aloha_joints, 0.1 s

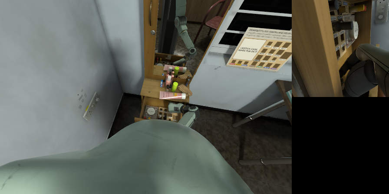R joints 29 17 57 51 -75 -164, 616 -102 53, 70 6 -71, -22 97 -14, 3, tips 19 41 149, 22 71 151, 8 53 78, -14 50 69. Torso joints 591. Base. Camera 96 16 1005, 50 13 -86, 25 -97 0
[0.503, 0.301, 0.988, 0.896, -1.314, -2.869, 0.02, 0.019, 0.041, 0.149, 0.022, 0.071, 0.151, 0.008, 0.053, 0.078, -0.014, 0.050, 0.069, 0.591, 0.000, 0.000, 0.000]

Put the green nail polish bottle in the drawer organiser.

[0.520, 0.211, 1.160, 0.925, -1.328, -2.813, 0.00, 0.021, 0.053, 0.145, 0.024, 0.060, 0.146, 0.008, 0.054, 0.076, -0.014, 0.051, 0.068, 0.591, 0.000, 0.000, 0.000]
